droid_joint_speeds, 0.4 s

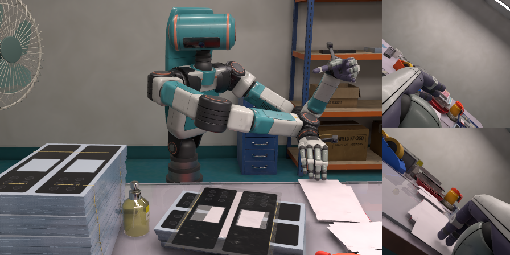R joints 100 19 -100 86 19 -113 111, 715 -152 14, 38 -46 -80, 50 -63 60, 49, tips 16 -4 122, 21 60 122, 4 60 123, -13 61 120, -28 63 108. L joints 64 26 -13 105 84 -56 58, 623 54 286, -10 -99 -8, -98 11 -19, 93, tips 15 10 122, 21 -103 119, 4 -105 123, -13 -106 119, -28 -102 98. Torso joints 163. Camera 1202 -1117 428, -69 67 -25, 70 72 -1

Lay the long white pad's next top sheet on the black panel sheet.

[0.03, -0.15, -0.43, -0.01, -0.13, -0.08, 0.28, 0.47, 0.000, 0.000, 0.000, 0.000, 0.000, 0.000, 0.000, 0.000, 0.000, 0.000, 0.000, 0.000, 0.000, 0.000, 0.000, -0.01, 0.00, 0.00, -0.01, 0.00, 0.00, -0.02, 0.00, 0.000, 0.000, 0.000, 0.000, 0.000, 0.000, 0.000, 0.000, 0.000, 0.000, 0.000, 0.000, 0.000, 0.000, 0.000, 0.005]
